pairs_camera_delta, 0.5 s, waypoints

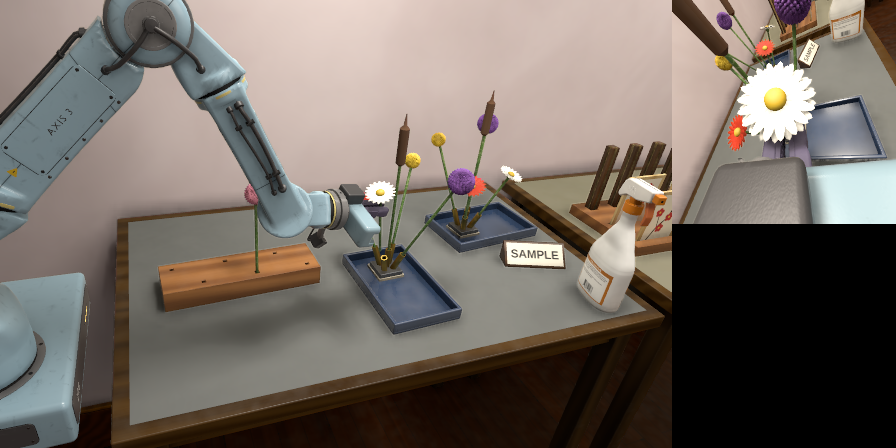R 76 -29 911, 81 -4 58, 46 65 -60, 5. Base. Camera 628, 7 -86 -50

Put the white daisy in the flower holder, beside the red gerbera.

position x=+8 y=+4 z=+10 rotation rx=+1.0 ry=+0.6 rz=+0.0 grip=+1 | base forward=+0 left=+0 turn_left=+0.0
